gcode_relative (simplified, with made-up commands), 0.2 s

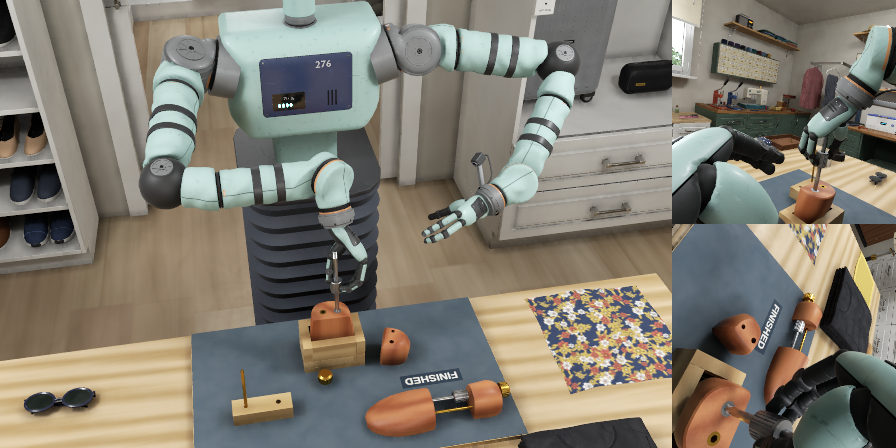R 422 -1 202, 21 -46 -86, 53 79 -30, 17, tips 13 24 104, 20 54 105, 5 53 105. L 328 202 232, -21 -85 -48, -89 37 -28, 81, tips 13 10 103, 18 -89 104, 3 -89 105. Base. Camera 1423 -167 1153, -77 13 -62, 17 98 -1

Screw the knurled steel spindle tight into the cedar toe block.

T1 G91 G1 X0.3 Y-0.5 Z-0.3 A1.0 B-0.3 C-24.1 S1.4
T1 M100 (thumb) -0.8 -1.3 0.1
T1 M100 (index) 0.9 1.0 1.1
T1 M100 (middle) 0.6 1.0 0.2
